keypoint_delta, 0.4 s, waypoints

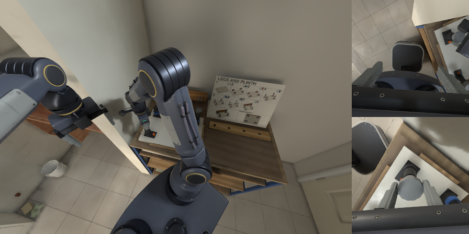R -184 585 399, 0 100 0, -45 0 89, 49. L -284 361 214, 0 100 0, 69 0 73, 110. Base. Head -46 52. Camera 727, 0 79 61, 100 0 0

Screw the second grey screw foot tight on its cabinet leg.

R500502500508500487494500513 L500500500500500500500500500 E500500
